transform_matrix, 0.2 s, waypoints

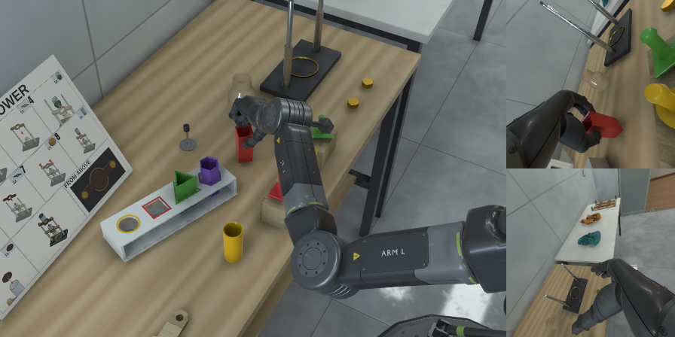R 382 -304 1201, 76 16 -62, 3 -98 -22, 96, tips 15 -12 123, 21 106 124, 4 106 125, -13 107 122, -28 104 102. L 623 -29 838, 41 10 -91, -61 77 -19, 30, tips 15 -24 124, 23 -69 125, 6 -68 125, -9 -40 62, -21 -39 55. Base. Camera 100 854 1800, 34 -60 -72, -87 -50 1
right matrix: 0.644 0.026 0.765 0.382 -0.149 -0.976 0.159 -0.304 0.750 -0.217 -0.624 1.201; gripper: 0.096; thumb: 0.015 -0.012 0.123; index: 0.021 0.106 0.124; middle: 0.004 0.106 0.125; ring: -0.013 0.107 0.122; little: -0.028 0.104 0.102
left matrix: -0.677 -0.613 0.407 0.623 -0.634 0.767 0.099 -0.029 -0.373 -0.191 -0.908 0.838; gripper: 0.030; thumb: 0.015 -0.024 0.124; index: 0.023 -0.069 0.125; middle: 0.006 -0.068 0.125; ring: -0.009 -0.040 0.062; little: -0.021 -0.039 0.055
base: 0.000 0.000 0.000

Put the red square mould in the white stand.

right matrix: 0.644 0.026 0.765 0.382 -0.150 -0.976 0.160 -0.304 0.750 -0.217 -0.624 1.201
left matrix: -0.677 -0.613 0.407 0.623 -0.635 0.766 0.099 -0.029 -0.373 -0.191 -0.908 0.858; gripper: 0.015; thumb: 0.017 -0.039 0.121; index: 0.022 -0.061 0.123; middle: 0.006 -0.061 0.122; ring: -0.009 -0.040 0.059; little: -0.020 -0.039 0.054
